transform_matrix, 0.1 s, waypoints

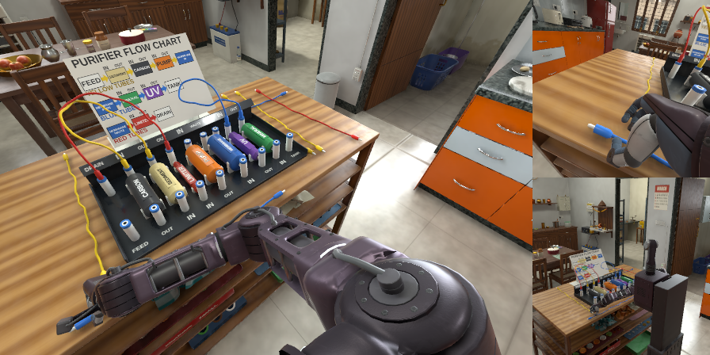R 485 126 29, 0 49 -87, 100 -3 -1, 16, tips 14 20 91, 14 59 91, 5 36 63, -8 34 56, -18 32 50. Base. Head -41 46. Camera 112 -55 616, 53 -45 -72, -65 -76 0
matrix: 0.033 0.999 0.002 0.485 0.869 -0.029 0.494 0.126 0.494 -0.014 -0.870 0.029; gripper: 0.016; thumb: 0.014 0.020 0.091; index: 0.014 0.059 0.091; middle: 0.005 0.036 0.063; ring: -0.008 0.034 0.056; little: -0.018 0.032 0.050
base: 0.000 0.000 0.000
head: -0.710 0.798

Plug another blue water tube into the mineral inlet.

matrix: 0.025 1.000 -0.003 0.487 0.845 -0.019 0.535 0.148 0.535 -0.016 -0.845 0.010; thumb: 0.014 0.019 0.091; index: 0.014 0.060 0.091; middle: 0.005 0.036 0.062; ring: -0.009 0.034 0.056; little: -0.018 0.033 0.050
base: -0.001 0.001 -0.001
head: -0.702 0.800
